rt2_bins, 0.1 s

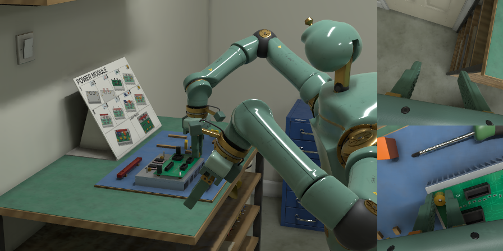R 520 -287 61, -1 0 -100, 38 93 -1, 17. L 515 346 184, 53 -11 -84, -21 -98 0, 60. Camera 491 1568 702, 3 -96 -29, -100 -3 1

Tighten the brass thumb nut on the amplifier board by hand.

0 128 128 128 128 127 87 234 128 128 128 128 128 128 117
